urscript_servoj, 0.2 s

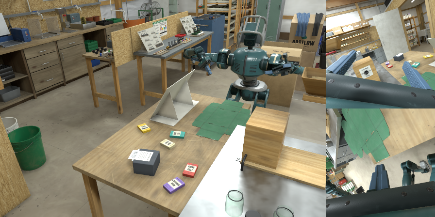R joints 113 79 -88 124 -58 67 -110, 386 -204 1002, 28 63 -73, -28 -67 -69, 0. L joints 79 75 -59 113 31 -20 27, 571 291 1160, 92 -34 19, -20 -82 -53, 110. Torso joints 249. Base. Camera 2199 507 1696, -75 -48 -46, -52 85 -4
servoj([1.9660, 1.3840, -1.5283, 2.1562, -1.0190, 1.1630, -1.9227]) # right
rq_move(255) # right
servoj([1.3843, 1.3020, -1.0291, 1.9753, 0.5377, -0.3469, 0.4732]) # left
rq_move(0) # left
set_torso([0.249])
set_base([0.000, 0.000, 0.0000])

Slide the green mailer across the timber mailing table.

servoj([2.0111, 1.3799, -1.5638, 2.1501, -1.0073, 1.1663, -1.9225]) # right
rq_move(254) # right
servoj([1.5577, 1.1621, -1.2365, 1.8699, 0.2703, -0.0948, 0.3872]) # left
set_torso([0.244])
set_base([0.000, 0.000, -0.0001])
